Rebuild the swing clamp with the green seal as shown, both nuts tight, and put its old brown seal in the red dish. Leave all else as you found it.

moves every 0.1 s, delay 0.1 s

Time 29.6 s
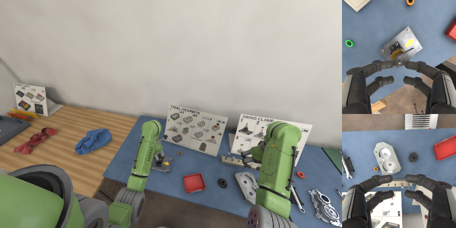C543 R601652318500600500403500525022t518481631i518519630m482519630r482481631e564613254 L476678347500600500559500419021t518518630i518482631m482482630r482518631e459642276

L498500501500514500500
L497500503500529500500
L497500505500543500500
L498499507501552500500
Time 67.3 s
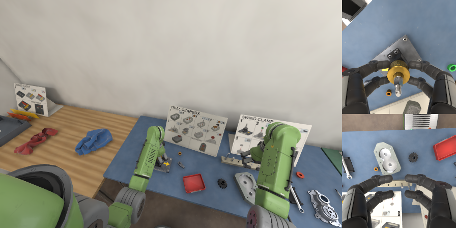C543 R601653318500600500403500525022t518481631i518519630m482519630r482481631e565615254 L479691350500600499446501584033t519524631i518476631m482476631r482524631e460641276

L499499499501561500500
L499499499500560500500
L500499499500560500500
L500499499500561500500
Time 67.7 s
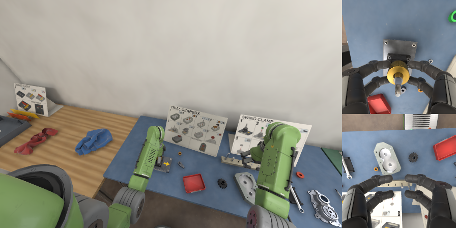C543 R601653318500600500403500525022t518481631i518519630m482519630r482481631e565615255 L479691350500600500529500596033t519524631i518476631m482476631r482524631e460639276

L500499499500561500500
L499499499500558500500t500497500i500503500m500503500r500497500
L499500499500545500500t500495500i500505500m500505500r500494500
L499500499500528499500i500505500m500505500
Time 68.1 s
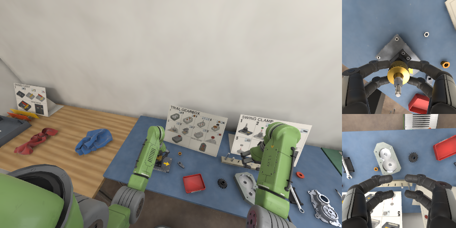C543 R601653318500600500403500525022t518481631i518519630m482519630r482481631e565615254 L479691350500600500590500543030t519523631i518477631m482477631r482523631e460636275

Re500501501 L500500499500513499500t500497500i500505500m500501500r500494500e500494499
Lt500498500i500501500m500499500r500500499
Lt500500498i500504498m500505498r500495497
Lt500498497i500508496m500510496r500491495
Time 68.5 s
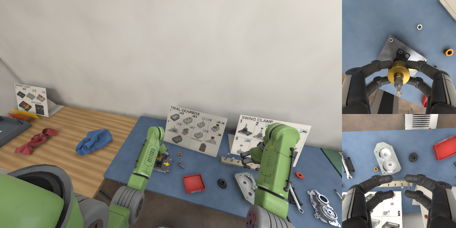C543 R601654319500600500403500525022t518481631i518519630m482519630r482481631e565616255 L479692350500600500596500527024t519519631i518480631m482478631r482520631e459635275

L499499499500497500500t500497497i500509495m500511495r500490495
L499499500501486500500i500510495m500511495r500489495
L500499500501471500500t499498499i500509496m500510496r500490495
L500499500500455500500t499497499m500510495r500489495
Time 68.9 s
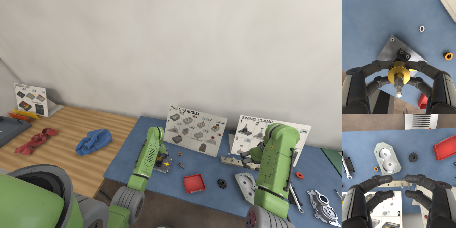C543 R601654319500600500403500525022t518481631i518519630m482519630r482481631e565616255 L479692349500600500592500539023t519519629i518480631m482480631r482520631e459635275

L500499500500445500500i500511495m500512495r500488495
L500499500500440500500t500495498i500512494m500513494r500487494
L500499500500439501500m500514493r500486493
L500499500500439501500
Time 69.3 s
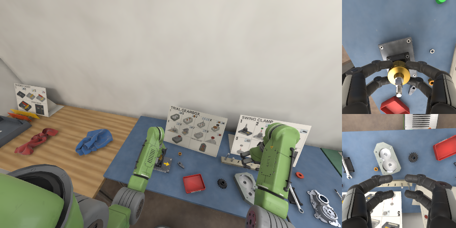C543 R601654319500600500403500525022t518481631i518519630m482519630r482481631e565616255 L479692350501600500539500592023t518519630i518481631m482479631r482520631e460638275

L500499500500439500500i500513493
L499499500500439500500
L500499500500438500500
L500499500500439500500
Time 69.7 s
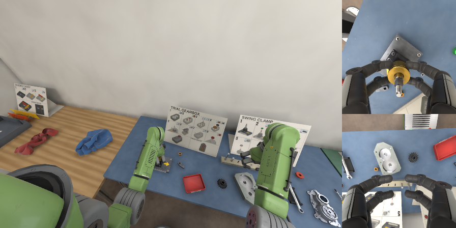C543 R601654319500600500403500525022t518481631i518519630m482519630r482481631e565616255 L479692350500600500455500590023t519519630i518480631m482479631r482520631e460640276

L500499500500439500500
L499499500500439500500
L500499500500439500500
L499499500500438500500
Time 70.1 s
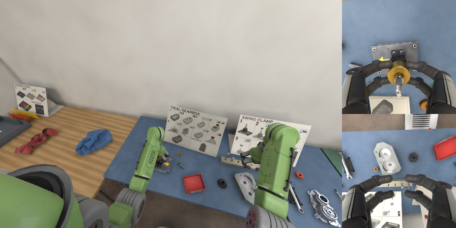C543 R601654319500600500403500525022t518481631i518519630m482519630r482481631e565616255 L479692349500600500403500524023t519519630i518481631m482479631r482520631e460642276

L499499500500439500500
L499499500500439499500
L499499500500439500500
L499499500500439500500
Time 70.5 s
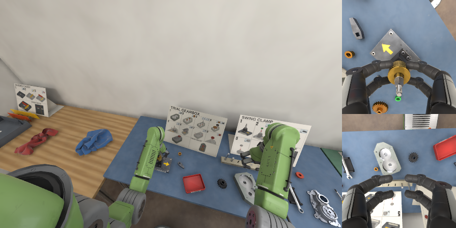C543 R601654319500600500403500525022t518481631i518519630m482519630r482481631e564616255 L479692349500600500418500442023t519520630i518481631m482480631r482520631e460644276

L499499500500439500500
L499499500501439500500
L499499499501442500500
L499499499500456500500
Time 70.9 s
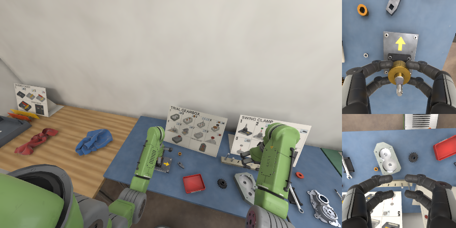C543 R601654318500600500403500525022t518481631i518519630m482519630r482481631e565616255 L479692349500600500491500400023t519520630i518481631m482480631r482520631e460645277

L500498499500472500500
L500494499500487500500
L500489499
L499481499t500496499i500510494m500511495r500487494
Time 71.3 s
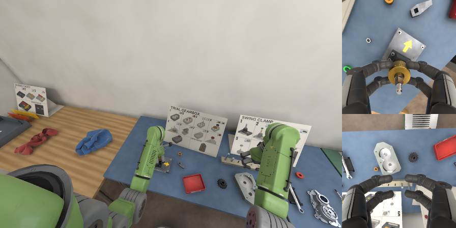C543 R601654318500600500403500525022t518481631i518519630m482519630r482481631e564616254 L479690349500600500526500403023t519520630i518481631m482480631r482520631e460646277

L499473499t500498499i500509495m500509496r500489495
L500469499t500497499i500510494m500510495r500488494
L500471499500500500500t500496498i500511493m500512494r500486492
L500477500t500495498i500512493m500513494r500485492
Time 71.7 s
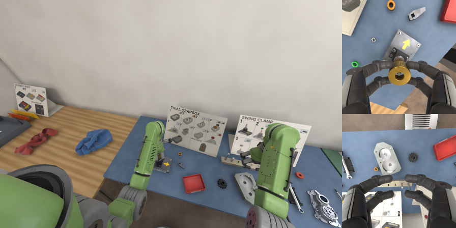C543 R601654318500600500403500525022t518481631i518519630m482519630r482481631e565616254 L479680349500600500526500403023t519520630i518481630m482480630r482520631e460643278

L499485499
L499492499
hold
L500498499
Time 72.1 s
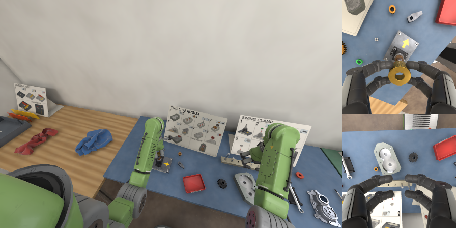C543 R601654318500600500403500525022t518481631i518519630m482519630r482481631e565616254 L479675349500600500526500403023t519520630i518481630m482480630r482520631e461640280

hold
hold
L493495501
L484491504
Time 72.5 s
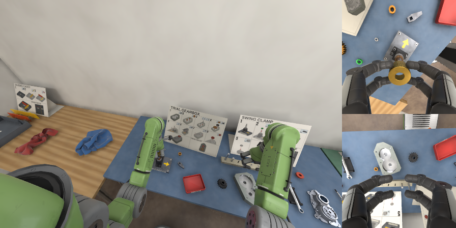C543 R601654318500600500403500525022t518481631i518519630m482519630r482481631e565616254 L479675349500600500526500403023t519520630i518481630m482480630r482520631e461640280

L469496508
L457507512
L447522516
L444536517
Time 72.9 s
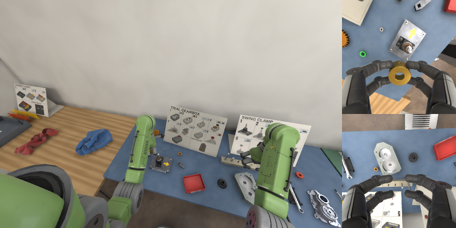C543 R601654318500600500403500525022t518481631i518519630m482519630r482481631e564616255 L465675354500600500526500403023t519520630i518481630m482480630r482520631e457639282

L452549514
L465555509
L481556504
L493549501
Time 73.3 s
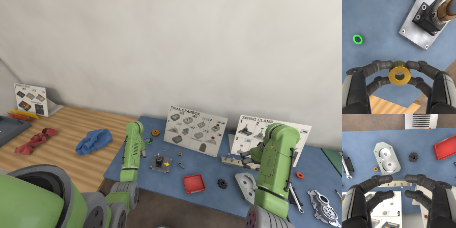C543 R601654318500600500403500525022t518481631i518519630m482519630r482481631e565616254 L448696359500600499526498403023t519520630i518481630m482480630r482520631e452644283

L499536499
L501523498
L501511499
L501505499t500496499i500509495m500509496r500488494
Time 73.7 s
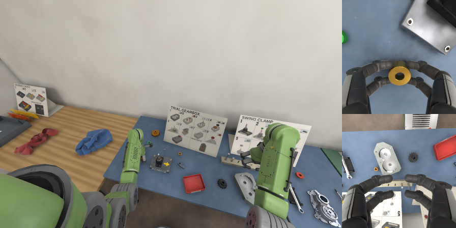C543 R601654318500600500403500525022t518481631i518519630m482519630r482481631e565616254 L447710359500600499526499403023t519520630i518481630m482480630r482520631e451646283

L500501499t500499500i500503499m500503499r500496498
Lt500501500i500499500m500499500r500501500
Lt500502500
Lt500503500i500498500m500498500r500503500
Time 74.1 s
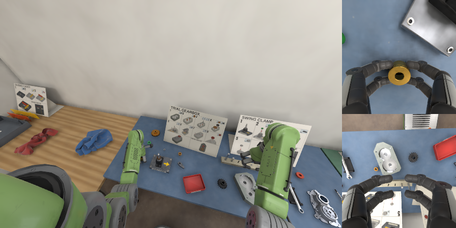C543 R601654318500600500403500525022t518481631i518519630m482519630r482481631e565616254 L447711360500600500526500403024t519520630i518481631m482480631r482521631e452646282

Lt500503500i500497500m500497500r500503500
Lt500505500i500493500m500494500r500506500
Lt500505500i500493500m500494500r500506500
Lr500504499
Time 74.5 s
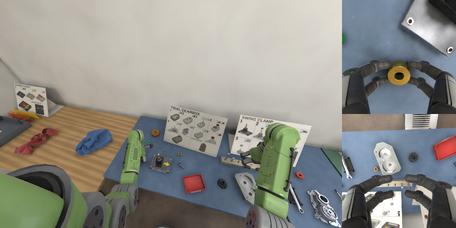C543 R601654318500600500403500525022t518481631i518519630m482519630r482481631e565616254 L447711359500600500526500403034t519525630i518476631m482475631r482525632e452646282

hold
hold
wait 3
L500493499
L500486499t500496500i500503500m500503500r500497500
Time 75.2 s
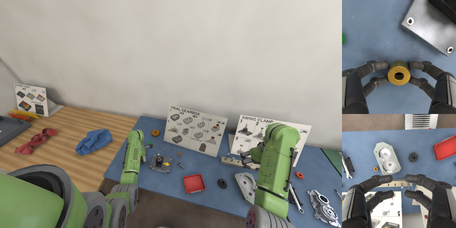C543 R601654318500600500403500525022t518481631i518519630m482519630r482481631e565616254 L447710359500600500526500403040t519528630i518472631m482472631r482528631e452646282

L502473499500502500500t500497500i500503499m500503499r500497499
L505462498500505500500t500496499i500505498m500505498r500495498
L515454495500513500500t500501500i500501500m500501500r500499500
L526453492500522500500t500499499i500503499m500503499r500497499
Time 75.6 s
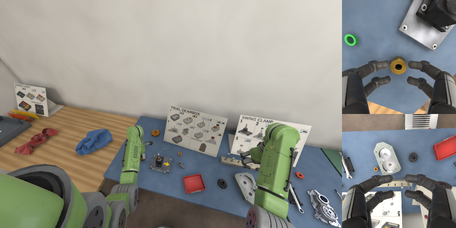C543 R601654318500600500403500525022t518481631i518519630m482519630r482481631e565616254 L448698359500600501521501402032t519524630i518476630m482476630r482524629e452646282

L541462489499533500500t500500501i500500501m500500501r500500501
L550473487499540500500t500499500i500502500m500502500r500498500
L549486486499540500500t500498499i500504499m500504499r500496499
L541496488499535500500t500500501i500499501m500499501r500500501
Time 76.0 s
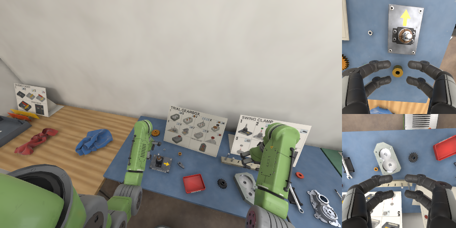C543 R601654318500600500403500525022t518481631i518519630m482519630r482481631e565616255 L465685355500600501474501403031t519524630i518477630m482477630r482523630e456644281

L528507492499525500500t500500501i500498501m500498501
L516514495499515499500
L506516497
L501514498r500501500
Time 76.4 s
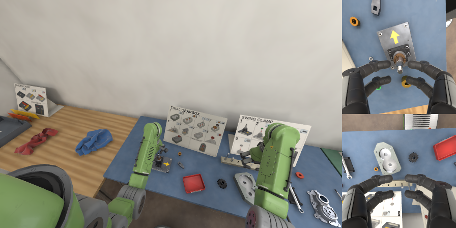C543 R601654318500600500403500525022t518481631i518519630m482519630r482481631e564616255 L475688352500600500446500416032t519524631i518476631m482476631r482523631e459644279

L500509499
L500504499t500497500i500503500m500503500r500497500
Lt500495500i500505500m500505500r500495500
Li500505500m500505500r500495500
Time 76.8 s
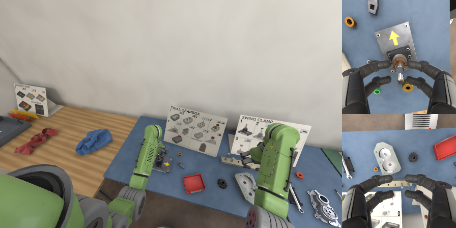C543 R601654318500600500403500525022t518481631i518519630m482519630r482481631e565616254 L476692352500600500446500416029t519522631i518477631m482477631r482522631e459645278

Lt500497500i500505500m500505500r500495500
Lt500502500i500505500m500505500r500495500
Li500500499m500505500r500495500
Li500499499m500505500r500495500
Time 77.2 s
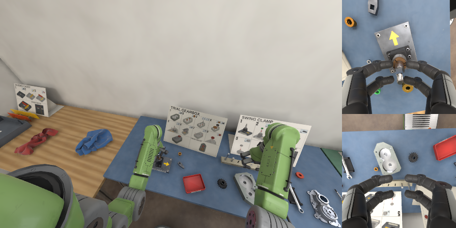C543 R601654318500600500403500525022t518481631i518519630m482519630r482481631e565616255 L476691352500600500446500416024t519521631i518482631m482484631r482516631e459645278

Lm500505500r500495500
Lm500505500r500495500
Lm500505500r500495500
Lm500505500r500495500
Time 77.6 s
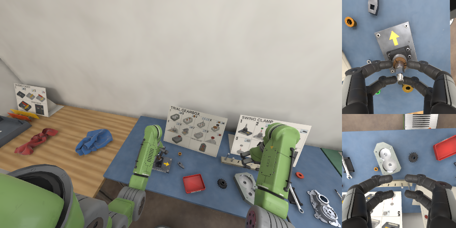C543 R601654318500600500403500525022t518481631i518519630m482519630r482481631e565616254 L475691352500600500446500416026t519522631i518480630m482489631r482511631e459645278

Lm500505500r500495500
Lt500496499i500502500m500501499r500498499
Lt500493498i500505498m500504497r500496497
Lt500492500i500504501m500503500r500497500
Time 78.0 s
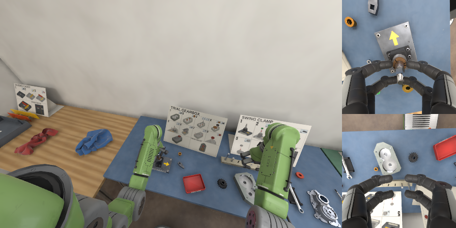C543 R601654318500600500403500525022t518481631i518519630m482519630r482481631e565616254 L476691352500600500446500416024t519520631i518481630m482493631r482507631e459645278

Lt500497499i500502499m500503499r500497499
Lt500497498i500504498m500505498r500495498
hold
hold
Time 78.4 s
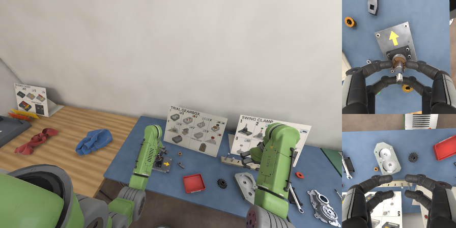C543 R601654319500600500403500525022t518481631i518519630m482519630r482481631e565616255 L476691352500600500446500416022t519519631i518481630m482494631r482506631e459645278

hold
hold
L499492499
L499483499
L499470500
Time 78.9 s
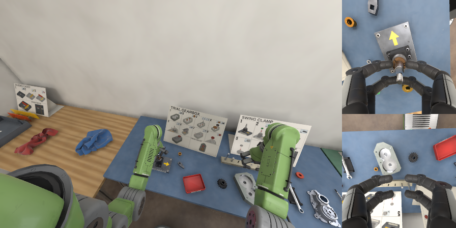C543 R601654318500600500403500525022t518481631i518519630m482519630r482481631e565616255 L476691352500600500446500416022t519519631i518481630m482494631r482506631e459645278

L500460499
L502460498500501500500
L506469495500503500500
L516482488499506500500
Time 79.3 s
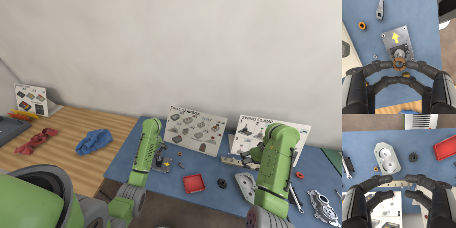C543 R601654318500600500403500525022t518481631i518519630m482519630r482481631e565616254 L476677352501600501445501416022t519519631i518481630m482494631r482506631e460640280

L527492481499510501500
L541498472500516501500
L551501466500521500500
L557507462499526499500
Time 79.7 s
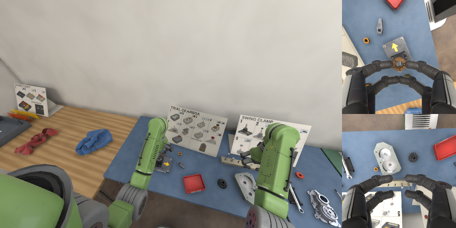C543 R601654318500600500403500525022t518481631i518519630m482519630r482481631e565616254 L486672345499600501434500425022t519519631i518481630m482494631r482506631e462637277

L558515461499528499500
L558530461500529500500
L557543462500527499500
L552551465499523499500
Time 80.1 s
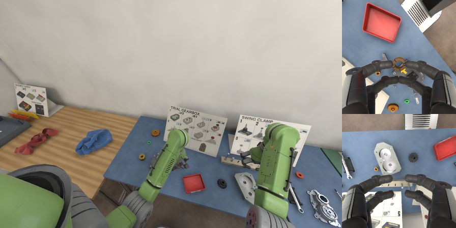C543 R601654319500600500403500525022t518481631i518519630m482519630r482481631e564616255 L509678330499600501411499455022t519519631i518481630m482494631r482506631e467642271

L545549470500518498500
L532538477500512498500
L520524485500507498500
L509511493500504498500
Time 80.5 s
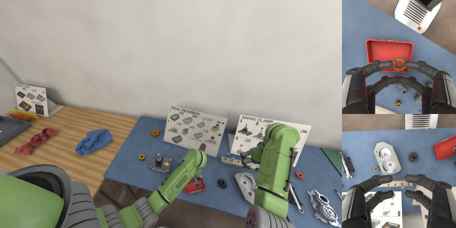C543 R600654318500600500403500525022t518481631i518519630m482519630r482481631e564616255 L528698317499600500402499480022t519519631i518481630m482494631r482506631e471647267

hold
hold
hold
hold
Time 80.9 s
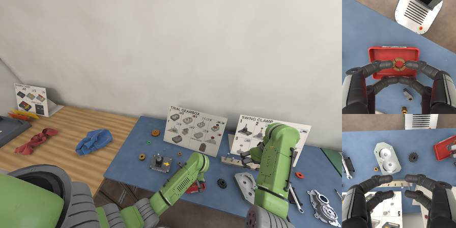C543 R601654319500600500403500525022t518481631i518519630m482519630r482481631e564616255 L531700316500600500401500484022t519519631i518481630m482494631r482506631e471648267

hold
hold
L499500500
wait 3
L503503499e504507502
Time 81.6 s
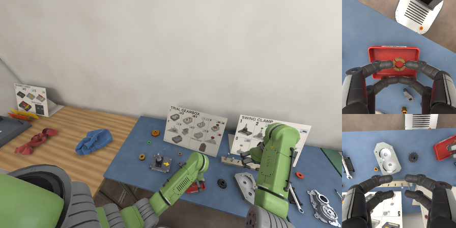C543 R601654319500600500403500525022t518481631i518519630m482519630r482481631e564616255 L530701316500600500401500483022t519519631i518481630m482494631r482506631e471648267

L507508499
L507516499500499500500
L506520500
L502520499
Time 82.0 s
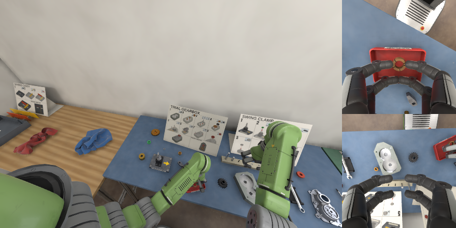C543 R601652319500600500403500525022t518481631i518519630m482519630r482481631e564614255 L533703316500600500402500483022t519519631i518481630m482494631r482506631e473647268

L501513499
L499507499
L499503500i500503499m500503498r500497498
Lt500499500i500501500m500501500r500499500
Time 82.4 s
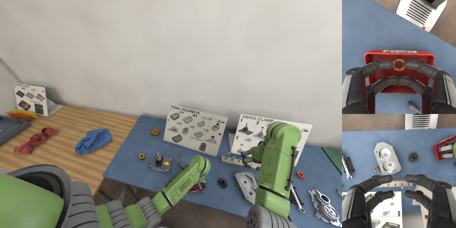C543 R601652318500600500403500525022t518481631i518519630m482519630r482481631e564614255 L534709316500600500402500483022t519519631i518481630m482494631r482506631e473648268

Lt500501500i500499500m500499500r500501500
L499499499t500502500i500499500m500499500r500501500
Lt500502500i500498500m500498500r500502500
Lt500503500i500498500m500497500r500503500
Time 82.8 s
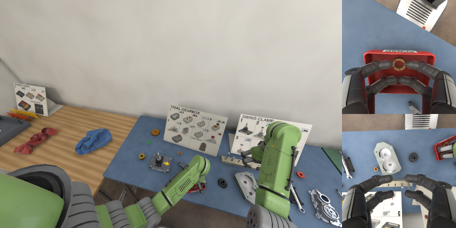C543 R601652318500600500403500525022t518481631i518519630m482519630r482481631e564614255 L534709316500600500402500482025t519520631i518479631m482492631r482507631e473648268

Lt500505500i500495500m500493500r500507500
Li500494500m500486500r500514500
Lt500501500i500496500
Lt500498500i500499500
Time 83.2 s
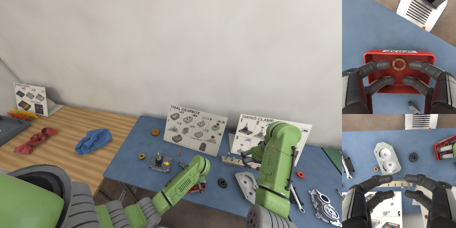C543 R601652319500600500403500525022t518481631i518519630m482519630r482481631e564614255 L534709316500600500402500483035t519525631i518474631m482483631r482517631e473648268

Li500502500m500497499r500504499
hold
Li500502500
Li500502500
Li500502500
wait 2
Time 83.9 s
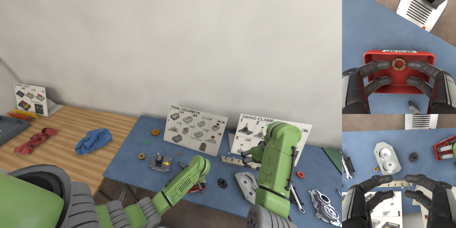C543 R601652319500600500403500525022t518481631i518519630m482519630r482481631e564614255 L534709316500600500402500483030t519523631i518477631m482478630r482523630e473648268

L499493499
L499485499t499501500i500499500m500498500r500501500
L499471500
L497459501t500501500
L491447508500501500500i500499500
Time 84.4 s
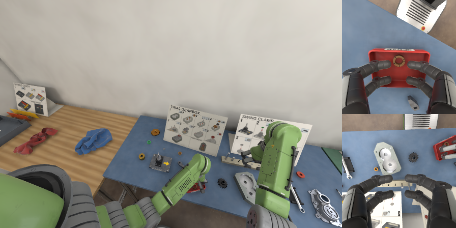C543 R601652318500600500403500525022t518481631i518519630m482519630r482481631e564614255 L533703316500600500402500483031t518523631i518477631m482477630r482523630e473647268

L482444516500502501500
L472448527499502501500
L463455536499503501500
L456468543499504501500
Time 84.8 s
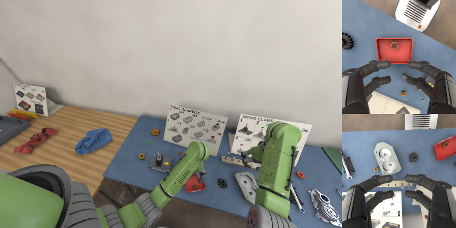C543 R601652319500600500403500525022t518481631i518519630m482519630r482481631e564614255 L527681322501600501401501485032t519524631i518476631m482476630r482524630e474643272

L453481546500505501500
L452492547500506501500
L451497547500507501500
L452499546501508501500
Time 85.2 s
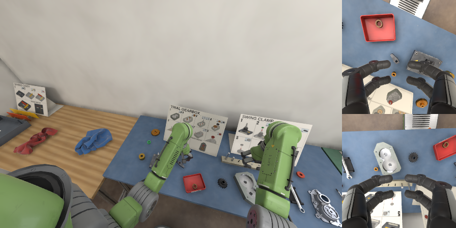C543 R601652318500600500403500525022t518481631i518519630m482519630r482481631e565614255 L510672341501600500400500492032t519524631i518476631m482476630r482524630e471637280

L451499546501509501500
L451499546501509500500
L451499547501508500500
L452500547501508501500
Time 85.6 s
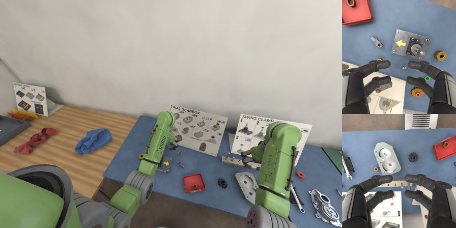C543 R601652318500600500403500525022t518481631i518519630m482519630r482481631e564614255 L490672360500600499400500504032t519524631i518476631m482476630r482524630e466633291

L452502546501507501500
L452511546501506500500
L453523545501505500500
L458537541502504500500
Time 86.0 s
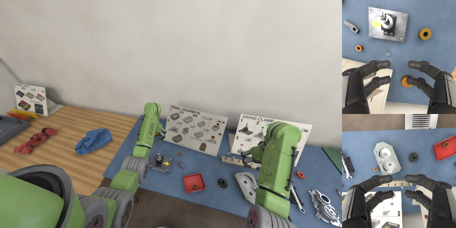C543 R601652318500600500403500525022t518481631i518519630m482519630r482481631e565614254 L471674379500600499401500514032t519524631i518476631m482476630r482524630e461628305

L463547535502503500500
L474551525502502500500
L484546515e493471526
L493534506
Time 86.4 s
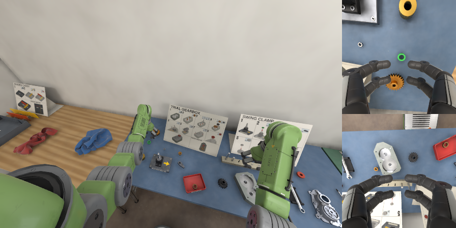C543 R601652318500600500403500525022t518481631i518519630m482519630r482481631e565614254 L457692394500600498402501519032t519524631i518476631m482476630r482524630e455619318

L498520501
L501510499
L501503499
hold
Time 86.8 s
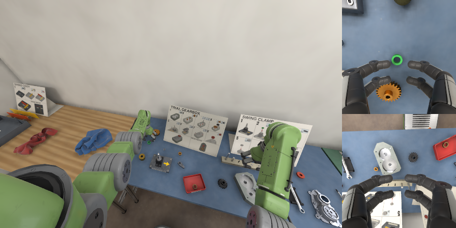C543 R601653318500600500403500525022t518481631i518519630m482519630r482481631e565615254 L455703396500600499402500519032t519524631i518476631m482476630r482524630e454611324

hold
hold
hold
hold
L502504497500505500500e502494503
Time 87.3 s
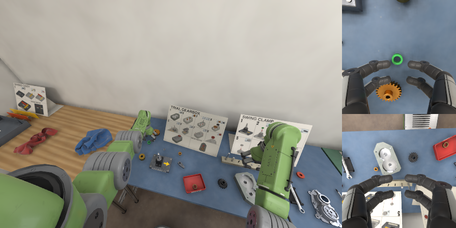C543 R601653318500600500403500525022t518481631i518519630m482519630r482481631e565615254 L455704396500600500402500519032t519524631i518476631m482476630r482524630e454611324

L503506496501507500500
L503504496500505500500
hold
hold
